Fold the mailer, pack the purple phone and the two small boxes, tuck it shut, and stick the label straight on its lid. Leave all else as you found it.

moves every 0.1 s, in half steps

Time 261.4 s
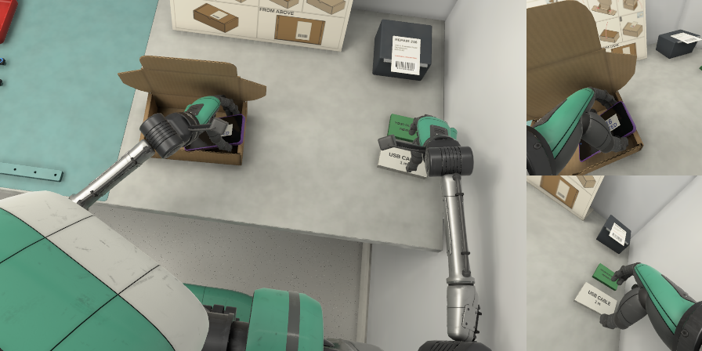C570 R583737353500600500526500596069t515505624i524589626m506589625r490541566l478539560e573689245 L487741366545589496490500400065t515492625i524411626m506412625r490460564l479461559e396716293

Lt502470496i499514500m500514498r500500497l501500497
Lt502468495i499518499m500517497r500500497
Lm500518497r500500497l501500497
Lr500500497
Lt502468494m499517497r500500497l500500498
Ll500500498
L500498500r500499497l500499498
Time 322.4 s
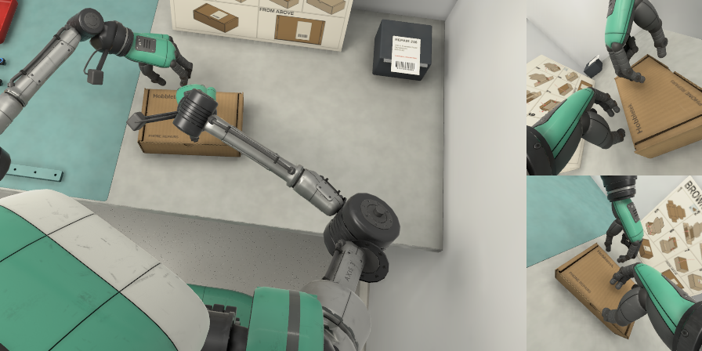C570 R468731365502599490481510598044t515517624i524578625m506576625r490540566l479539560e544690298 L453737395519598500402519498031t515477624i524431625m507431626r490460566l479461559e383683324

R568432476t500502500i500495500m500495500 L447440468500496504500t500497500
R572434475t500502500i500495500m500497500 L475470481t500497500
R572436475t500503500 Lt500496500
R573438476t500501500i500499500 Lt500495499i500503499m499503499r500500499
R554454483t500508499i499496499m500495499r500500499l500500499 Lt500499500i500501500m499500500
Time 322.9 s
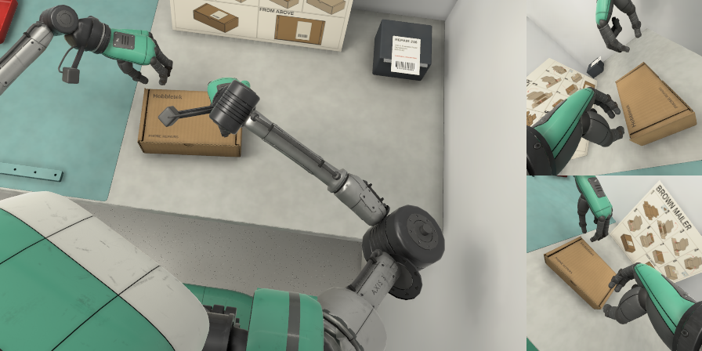C570 R484716359502599490481511598032t515522624i524570626m506570625r490540566l479539560e558684291 L446730391517598501402517496023t515473624i524435625m507435626r490460566l479461559e373681321

R526476490t500502500i500499500m500499500r499500500 Lt499500500i500499500m500499500
Rt500505499i500497499m500498499r500500499
Rt500498500i500501500m500502500r500500501 Li500499500
R499500503
Rm500502501l500500501 L500500500
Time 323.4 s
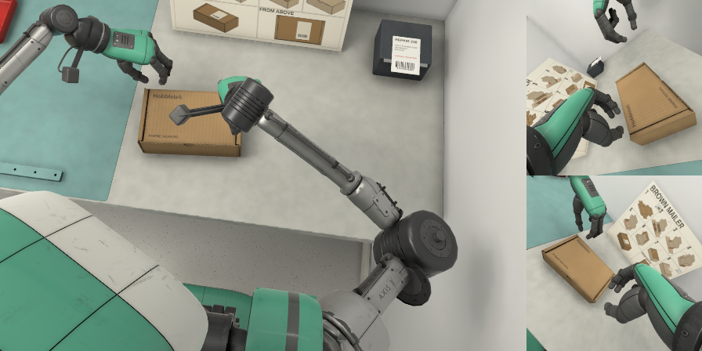C570 R489712357502599489481511597028t515525624i523568625m506568625r490540566l479539559e560682290 L446730391517598500402517497022t515472624i524434625m506435625r490460566l479461559e373681321

R499500503501498502500
R499506507500498504500
R499512516502496510500
R499516527505494515500
R502520537507492519500r500500499
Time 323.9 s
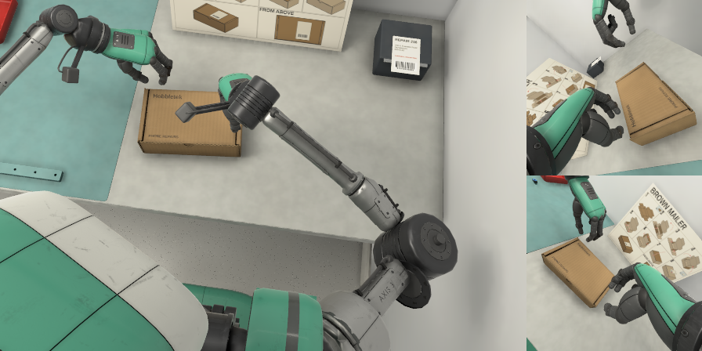C570 R488714360497599490477509597029t515525624i523569625m506570625r490540567l478539560e561683289 L446730391517598500402517497022t515472624i524434625m506435625r490460566l479461559e373681321

R506524546511492523500
R511528552516492528500
R524528560521494530500
R538528566525498530500
R553528570531502527500
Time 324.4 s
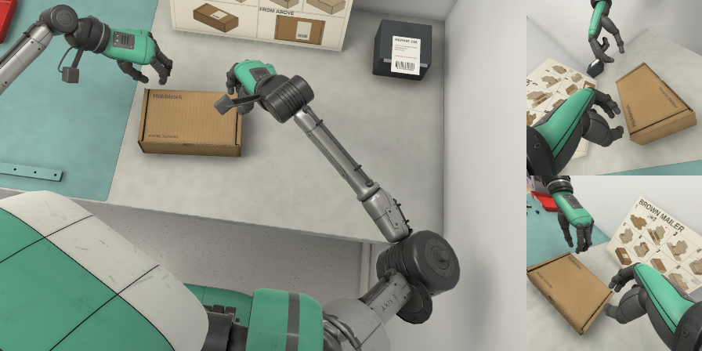C570 R492721375474597503472490595030t515524624i523569625m506570625r490540566l478539560e563688283 L446730391517598500402517497022t515472624i524434625m506435625r490460566l479461559e373681321

R572528572537508527500
R593526571543514521500
R615526565547520515500
R634524554549526510500
R650522542548530504500
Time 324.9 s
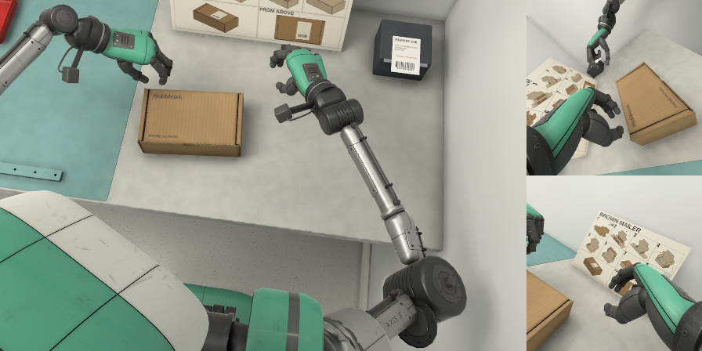C570 R515727393462584540488453587030t515524624i523569625m506570625r490540566l478539560e566691273 L446730391517598500402517497022t515472624i524434625m506435625r490460566l479461559e373681321

R661520528547534497500
R665516512544536490500
R663514498541538485500e503516463
R654510484536536483500
R646506477533536480500
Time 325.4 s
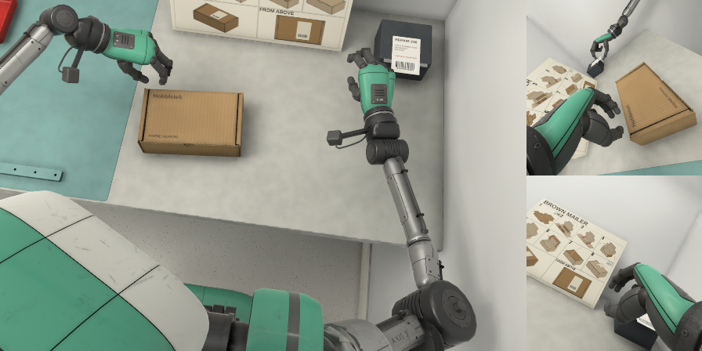C570 R556730396486564575506425566030t515524624i523569625m506570625r490540566l478539560e568693264 L446730391517598500402517497022t515472624i524434625m506435625r490460566l479461559e373681321

R626502471527532483500e501508475
R601502470521528483500e502506481
R578498474516522486500
R552500480511514490500
R528498489506508495500
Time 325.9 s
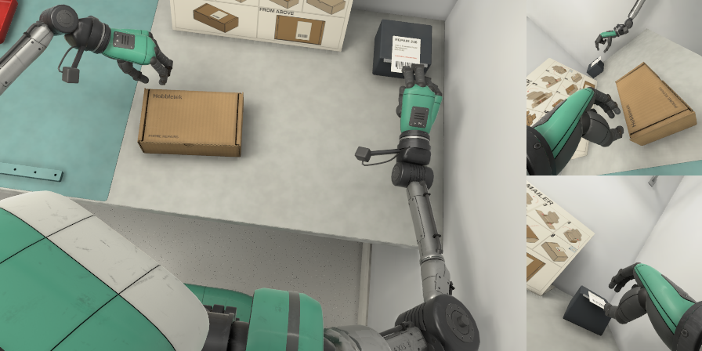C570 R581730390511551586507414550030t515524624i523569625m506570625r490540566l478539560e569694260 L446730391517598500402517497022t515472624i524434625m506435625r490460566l479461559e373681321

hold
R500500500
hold
hold
R502520513
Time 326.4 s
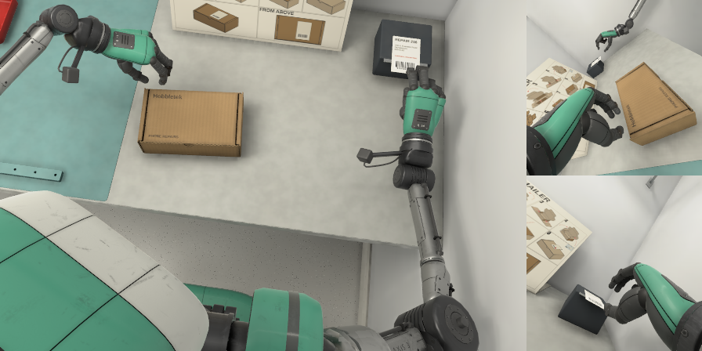C570 R582730389512550586507413549030t515524624i523569625m506570625r490540566l478539560e569694260 L446730391517598500402517497022t515472624i524434625m506435625r490460566l479461559e373681321

R502538528
R502544537
R502534537
R504522531
R503510530
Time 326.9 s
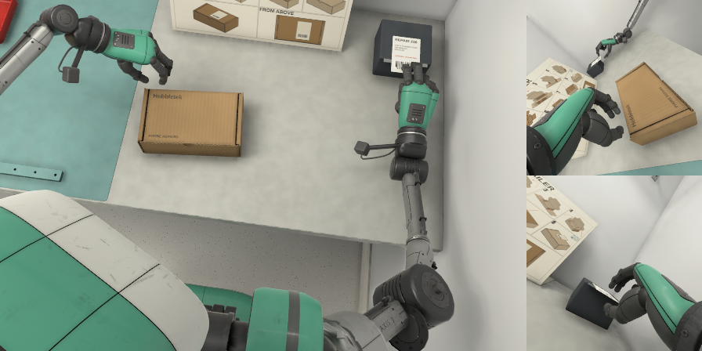C570 R583739397512550586507413549030t515524624i523569625m506570625r490540566l478539560e562696272 L446730391517598500402517497022t515472624i524434625m506435625r490460566l479461559e373681321

R504502527
R504500527
R504500518
hold
hold
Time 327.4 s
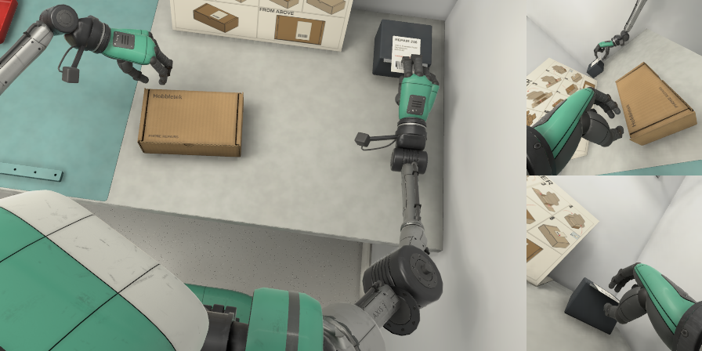C570 R583739402512550586507413549030t515524624i523569625m506570625r490540566l478539560e559696279 L446730391517598500402517497022t515472624i524434625m506435625r490460566l479461559e373681321

hold
hold
Rt500502501i500499501m500497500
Rt500504501i500496501m500495500
Rt500505500i500495500m500495500
Rt500506500i500493500m500494500
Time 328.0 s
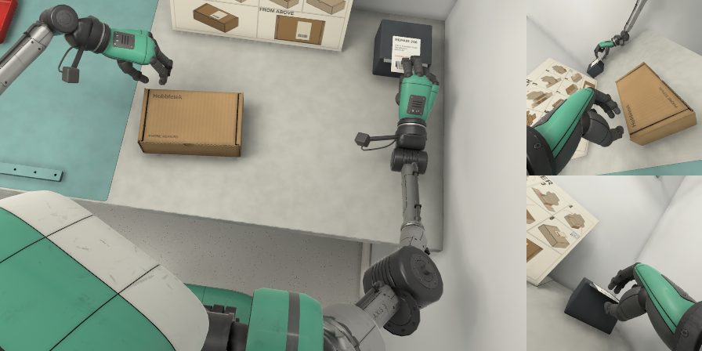C570 R584739402512550586507413549022t515528625i523565626m506565626r490540566l478539560e559696279 L446730391517598500402517497022t515472624i524434625m506435625r490460566l479461559e373681321

Rt500505500i500493500m500495500
Rt500505500i500494500m500494500
Rt500505500i500493500m500494500
Rt500505500i500493500m500494500
Rt500505500i500493500m500494500
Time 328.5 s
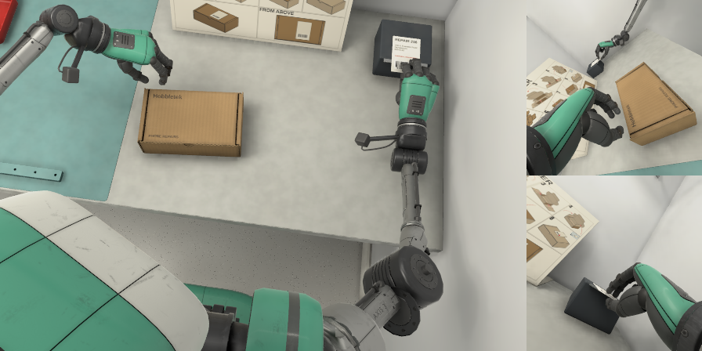C570 R584739402512550586507413549005t515536625i524555626m506556626r490540566l478539560e559696279 L446730391517598500402517497022t515472624i524434625m506435625r490460566l479461559e373681321

Rt500506500m500495500
Rt500503499m500498499
Rt500508497i499494498m500497498l500500499
Rt501514494i498491496m499494496r500500497l501500497
Rt502518493i497489495m499492495
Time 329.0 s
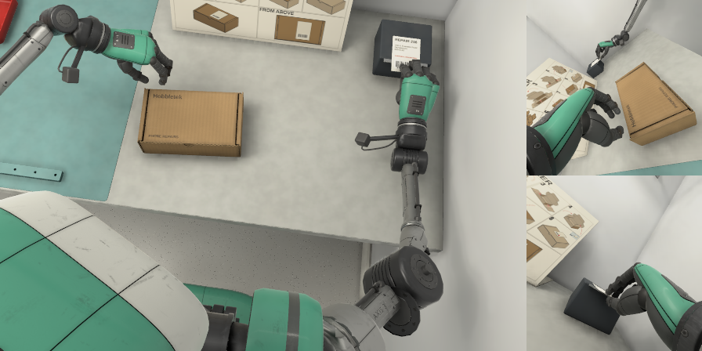C570 R584739402512550586507413549000t515539624i524552626m506553625r490540565l479539559e559696279 L446730391517598500402517497022t515472624i524434625m506435625r490460566l479461559e373681321

Rt502516494r500500497l501501497
R499504498497500499500r500500497l501501497
R499504498r500500497
Rr500500497l500500498
hold
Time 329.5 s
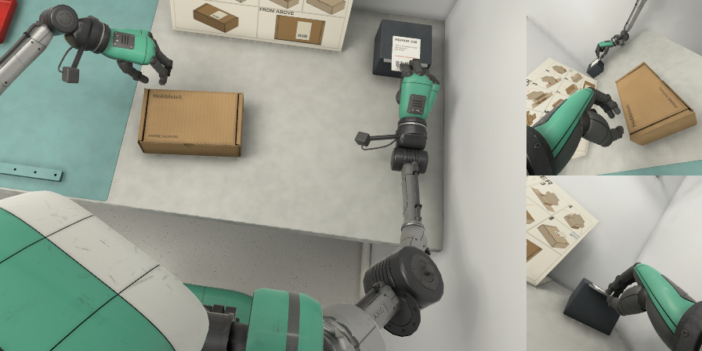C570 R584738402512550586507413549000t515540624i524552626m506552625r490540560l479540555e559696279 L446730391517598500402517497022t515472624i524434625m506435625r490460566l479461559e373681321

Rr500501497l500500498
R499500498 L484490490500494500500t500501500i500499500m500499500
R498494496 L457474470500484500500
R499486494m500493497r499501499l500501499 L447470463500480500500
R498480492 L468482475
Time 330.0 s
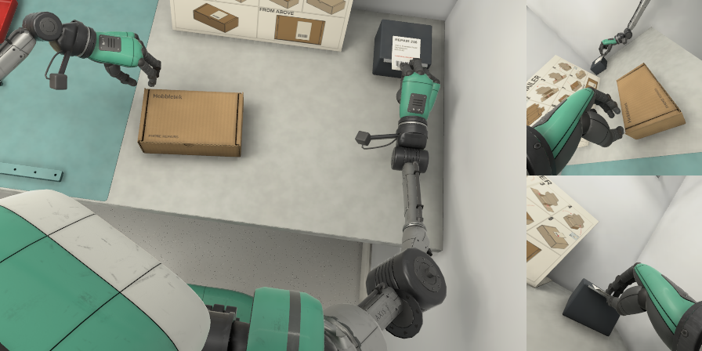C570 R584737402512550586507413550000t515541624i524551625m506552624r490541557l479540552e560696277 L439726387517598502402517488024t515473624i524434625m506434625r490460566l479461559e362680316

R499476489 L491494491
R502474490r500501499l500501499
R495470489
R483458488
R458452487e515504457
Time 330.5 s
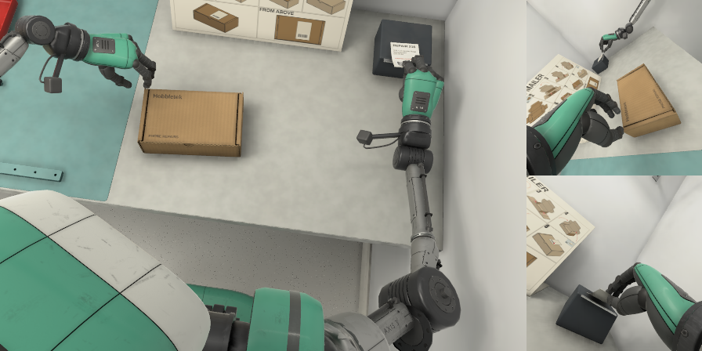C570 R582730400513551585507414550000t515541624i524551625m507552625r490542556l478542551e564695270 L439726386517598502402517487024t515473624i524434625m506434625r490460566l479461559e361680315

R430450487
R405452485500498500500
R393458484
R389466482502498499500e447560463
R387478476502498499500e452548469
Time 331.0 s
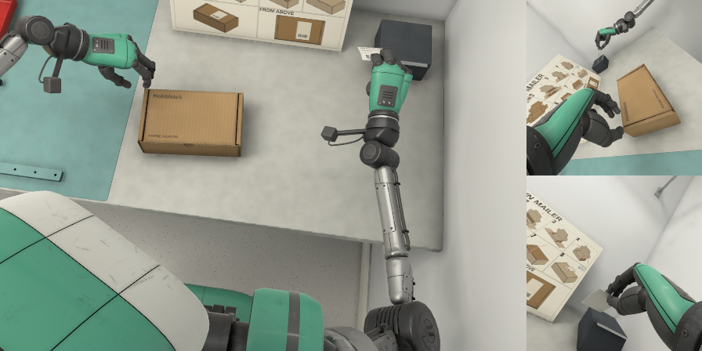C570 R563720396512551585507414550000t515541624i524551625m507552625r490542556l478542551e558706259 L438725386517598502402517487024t515473624i524434625m506434625r490460566l479461559e361680315

R385488473502496499500
R384498471
R386502470499496498500
R386504470500496500500
R388506469500496500500
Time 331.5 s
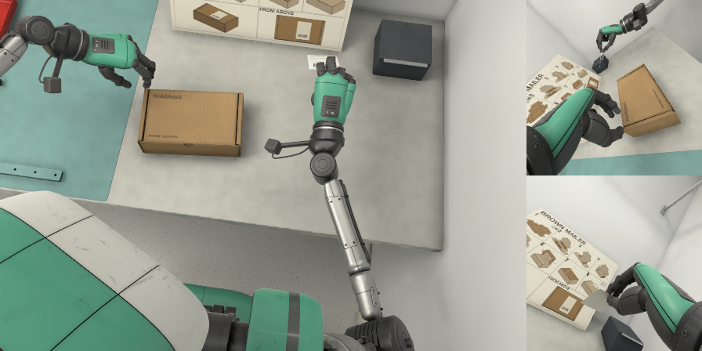C570 R532718388510550586505414550000t515541624i524551625m507552625r490542556l478542551e551712254 L438725386517598502402517487024t515473624i524434625m506434625r490460566l479461559e361680315

R386504470500496500500
R385504468500496500500
R385504468500494500500
R388504469
R388504469500496500500
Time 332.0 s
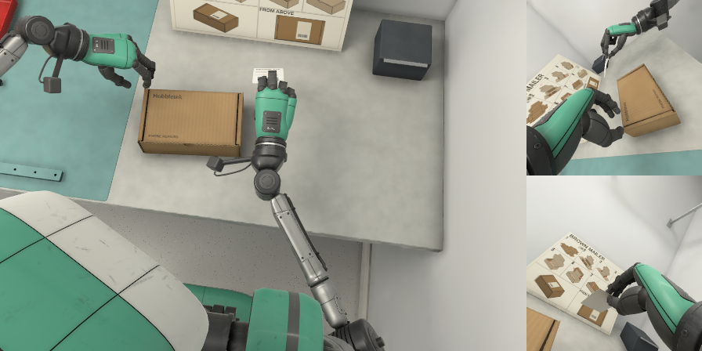C570 R503719381507550586504413550000t515541624i524551625m507552625r490542556l478542551e540718252 L438725386517598502402517487024t515473624i524434625m506434625r490460566l479461559e361680315

R385506468500496500500
R385504468500494500500
R388504469
R388504469500496500500
R411502476
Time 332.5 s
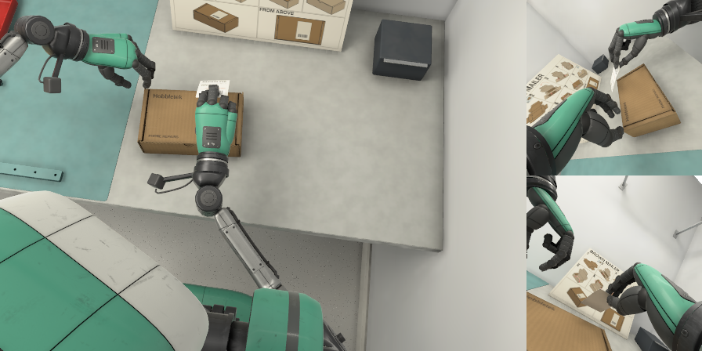C570 R477720374504550586502413550000t515541624i524551625m507552625r490542556l478542551e526723252 L438725386517598502402517487024t515473624i524434625m506434625r490460566l479461559e361680315

R452500487
hold
hold
L502500499
hold
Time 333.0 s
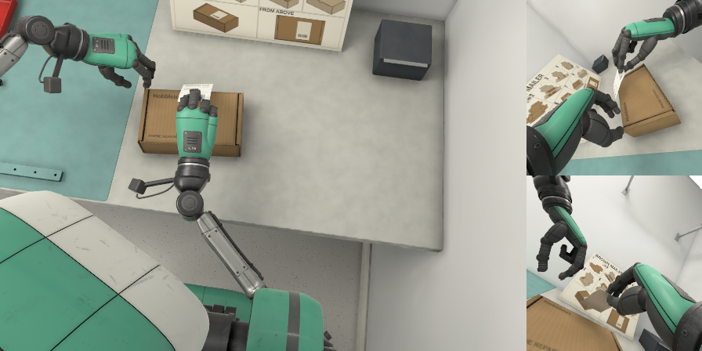C570 R469720371504550586502413550000t515541624i524551625m507552625r490542556l478542551e522723252 L439725386517598502402517487024t515473624i524434625m506434625r490460566l479461559e361680315

hold
R502510495499502503500 Lt500502500i500498500m500498500
R504520489500506504500
R504526485501510506500
R502524486501510506500t503514495m499493496r500501500
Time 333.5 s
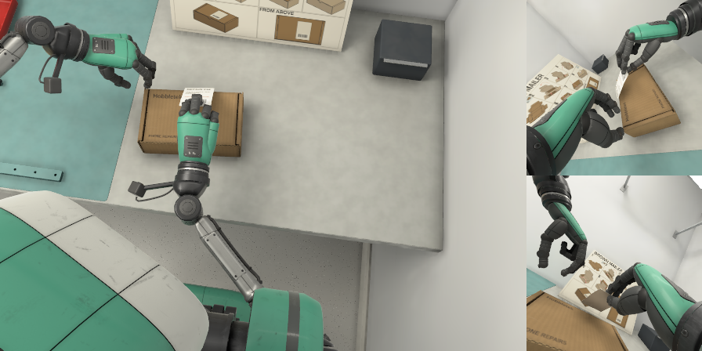C570 R469723370505550586506414550000t515541624i524551625m507552625r490542556l478542551e521723251 L438726386517598502402517487028t514474624i524432625m506432625r490460566l479461559e361680315

R502520490
R500518496 L506500499501502502500
R502520495 L546504498500510509500
R500522491 L587508496500518518500
R501524488 L614510493498522523500
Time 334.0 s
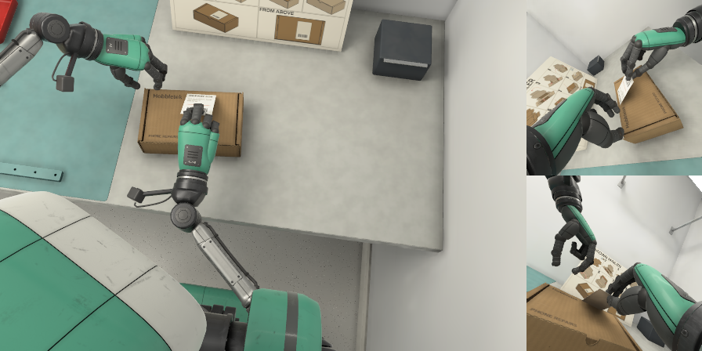C570 R469728368507550586509414550000t516541624i524551625m507552625r490543556l478542551e521724249 L446726385512599501401512493028t514475624i524432625m506432625r490460566l479461559e367680319

R501522488 L616514492498522523500e600486552
R501522488 L611526492499514516500e598492540
R500522491 L598534496502508508500
R499522494 L561526498
R498522496 L523512498
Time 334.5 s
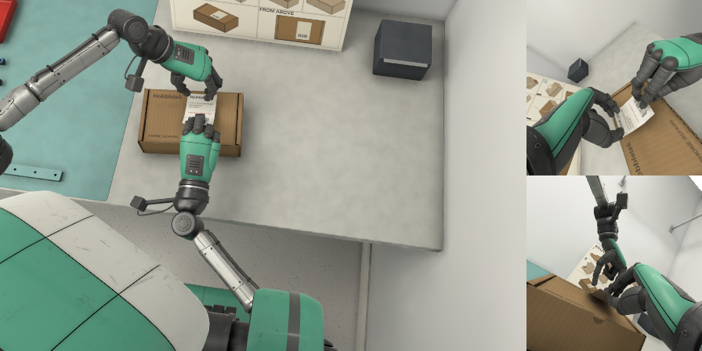C570 R469734365507550586509414550000t516541624i524551625m507552625r490543556l478542551e522723248 L471733384500600500400500504028t514475624i524432625m506432625r490460566l479461559e390679327

R499514498
hold
hold
hold
R502498499500498500500 L502512504
